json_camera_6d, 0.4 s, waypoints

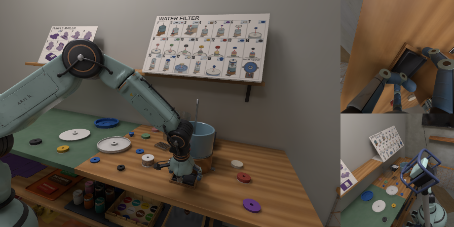R 48 271 724, 6 82 57, 33 -56 76, 94, tips 0 28 102, 59 34 146, -59 34 146. Base. Camera 484, 5 -96 -29
{"arm": {"position": [0.048, 0.271, 0.724], "rotation": [-0.941, -0.145, 0.305, 0.332, -0.559, 0.760], "gripper": 0.094, "thumb": [0.000, 0.028, 0.102], "index": [0.059, 0.034, 0.146], "middle": [-0.059, 0.034, 0.146]}, "base": [0.000, 0.000, 0.000]}

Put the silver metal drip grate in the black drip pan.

{"arm": {"position": [0.046, 0.255, 0.712], "rotation": [-0.942, -0.144, 0.305, 0.330, -0.567, 0.754], "gripper": 0.092, "thumb": [0.000, 0.027, 0.099], "index": [0.058, 0.033, 0.146], "middle": [-0.059, 0.034, 0.146]}, "base": [0.000, 0.000, 0.000]}
